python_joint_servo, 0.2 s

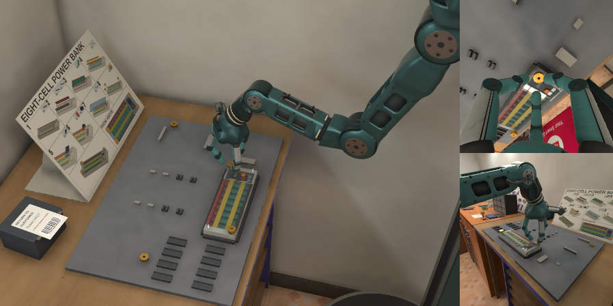R joints 6 15 90 10 -66 165, 535 -30 73, 0 0 -100, -99 -14 0, 30, tips 0 -23 152, 20 12 152, -20 12 152. Torso joints 835. Base. Camera 146 1149 1267, 23 -69 -68, -95 -31 0
arm.servo_j([0.104, 0.269, 1.565, 0.173, -1.154, 2.879])
arm.gripper.move(0.030)
arm.move_thumb(0.000, -0.023, 0.152)
arm.move_index(0.020, 0.012, 0.152)
arm.move_middle(-0.020, 0.012, 0.152)
torso.move(0.835)
base.move(0.000, 0.000, 0.000)

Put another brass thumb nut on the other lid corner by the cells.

arm.servo_j([0.008, 0.246, 1.602, 0.172, -1.168, 2.882])
arm.move_middle(-0.020, 0.011, 0.152)
